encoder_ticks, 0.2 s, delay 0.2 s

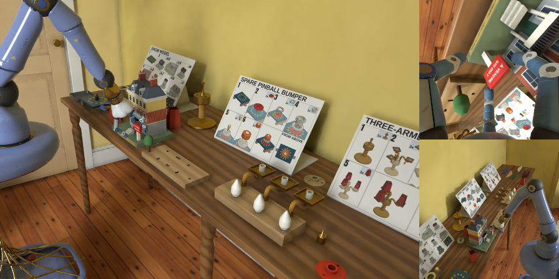R joints 33 24 21 131 16 0 -33, 531 -76 83, 44 2 -90, 90 4 44, 77, tips 0 -47 146, 40 23 146, -40 23 146. Torso joints 534. Base. Camera -68 -1307 701, 57 69 -44, 79 -62 4
2421,2321,2287,3539,2225,2047,1669,77,0,-47,146,40,23,146,-40,23,146,534,0,0,2048

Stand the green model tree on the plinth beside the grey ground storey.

2438,2253,2288,3535,2241,2120,1656,67,0,-40,146,34,19,146,-34,19,146,534,0,0,2048
